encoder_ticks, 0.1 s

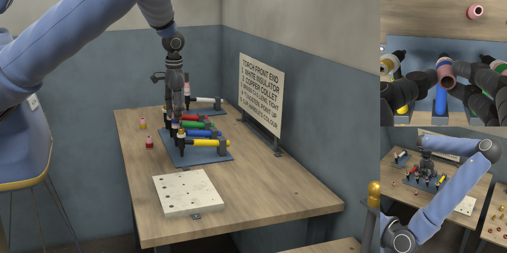R joints 130 28 -117 121 -64 26 92, 628 -66 151, 0 4 -100, 0 100 4, 12, tips 0 -17 175, 15 20 177, -15 15 176. Torso joints 539. Base. Camera 361 -1304 611, 23 90 -37, 97 -26 -2
3524,2363,718,3424,1319,2342,3090,12,0,-17,175,15,20,177,-15,15,176,539,0,0,2048

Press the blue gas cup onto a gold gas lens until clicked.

3524,2362,719,3426,1317,2343,3092,0,0,-8,172,15,13,175,-15,9,174,538,0,0,2048
